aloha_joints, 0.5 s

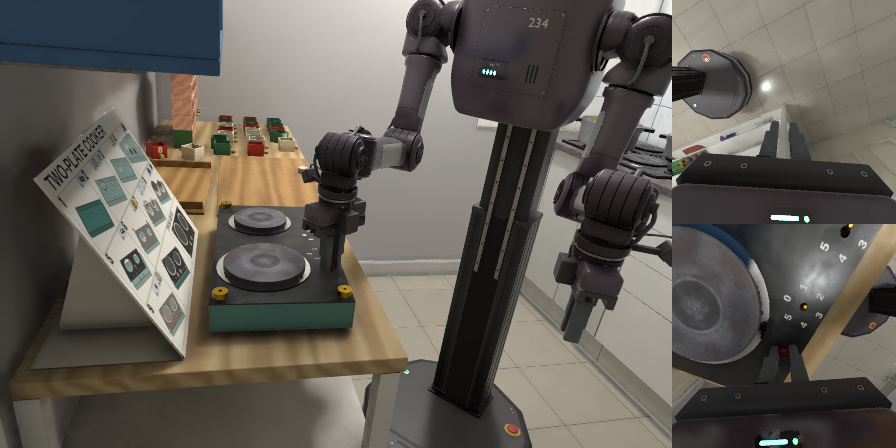R joints 18 -5 -11 85 -3 -103 -65, 530 -121 79, 0 0 -100, -98 17 0, 14. L joints 8 -6 17 104 -22 -111 -64, 467 284 106, 0 0 -100, 93 37 0, 15. Torso joints 864. Base. Camera 1168 333 496, -75 -53 -40, -61 79 10
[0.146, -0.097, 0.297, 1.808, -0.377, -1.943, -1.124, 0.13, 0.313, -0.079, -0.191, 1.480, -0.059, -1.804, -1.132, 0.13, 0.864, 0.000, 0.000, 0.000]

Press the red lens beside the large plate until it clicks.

[0.146, -0.098, 0.297, 1.809, -0.377, -1.943, -1.124, 0.13, 0.313, -0.078, -0.189, 1.476, -0.060, -1.800, -1.133, 0.24, 0.864, 0.000, 0.000, 0.001]
